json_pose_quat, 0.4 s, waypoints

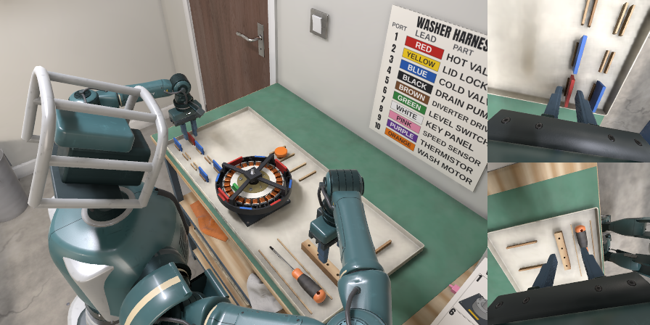R 407 -233 156, 0 1 -100, -100 -1 0, 46. L 401 498 38, -1 0 -100, -100 0 1, 26. Base. Camera 19 -561 878, 36 65 -67, 83 -55 -7
{"right": {"position": [0.407, -0.233, 0.156], "rotation": [0.002, -0.712, 0.702, 0.004], "gripper": 0.046}, "left": {"position": [0.401, 0.498, 0.038], "rotation": [0.003, 0.709, -0.706, -0.002], "gripper": 0.026}, "base": [0.000, 0.000, 0.000]}

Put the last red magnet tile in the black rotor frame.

{"right": {"rotation": [0.006, -0.711, 0.703, 0.006]}, "left": {"position": [0.400, 0.498, 0.038], "rotation": [0.002, 0.705, -0.709, -0.001], "gripper": 0.000}}
